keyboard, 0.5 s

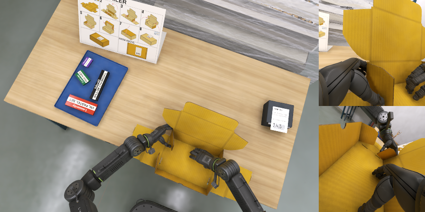R 202 1353 121, -1 100 2, -82 -2 57, 81, tips 10 -8 103, 17 89 104, 1 92 104, -11 90 102, -23 88 86. L 74 1324 230, 76 62 -19, -34 14 -93, 70, tips 10 2 105, 18 -80 106, 3 -81 105, -11 -81 102, -23 -82 89. Base. Camera 2165, 1 96 28, 100 -1 0

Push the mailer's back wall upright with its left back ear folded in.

R> x10 thumb 2 0 -1 middle 3 -3 1 L> a3 f3 s10 i15 l6 x1 thumb 1 -1 -1
